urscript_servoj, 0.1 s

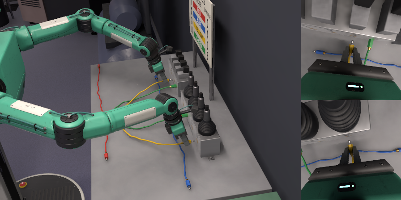R joints 86 37 -95 63 -99 65 -152, 815 -332 54, 34 1 -94, 0 -100 -1, 15. L joints 94 21 -110 63 87 -61 46, 813 163 55, 34 1 -94, 0 -100 -1, 15. Torso joints 605. Base. Camera 599 -1456 1035, 7 83 -56, 99 -13 -8
servoj([1.5063, 0.6474, -1.6515, 1.0982, -1.7210, 1.1267, -2.6469]) # right
rq_move(221) # right
servoj([1.6410, 0.3714, -1.9190, 1.1067, 1.5178, -1.0589, 0.7955]) # left
rq_move(221) # left
set_torso([0.605])
set_base([0.000, 0.000, 0.0000])

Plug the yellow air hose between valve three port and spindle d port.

servoj([1.5005, 0.6253, -1.6475, 1.0558, -1.7132, 1.1237, -2.6689]) # right
rq_move(254) # right
servoj([1.6292, 0.3547, -1.9112, 1.0650, 1.5241, -1.0581, 0.7699]) # left
rq_move(255) # left
set_base([0.000, 0.000, 0.0001])
